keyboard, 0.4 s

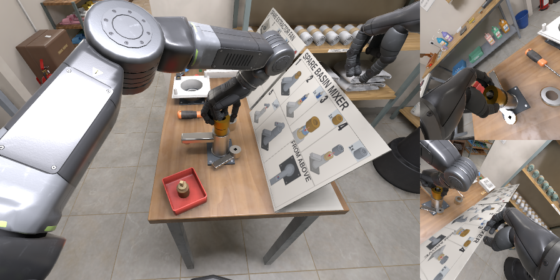R 304 214 376, 0 100 0, -28 0 96, 10, tips 15 34 124, 24 60 125, 6 59 125, -10 41 66, -22 39 59. L 29 393 442, 0 100 0, 100 0 5, 41, tips 15 -16 124, 24 -72 125, 6 -73 125, -10 -43 56, -22 -42 51. Base. Head 13 46. Camera 547, -1 74 67, 100 1 0

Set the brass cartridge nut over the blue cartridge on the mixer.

R> x1 L> f11 e31 x15 thumb 0 -6 -3 index -1 3 -1 middle 0 2 0
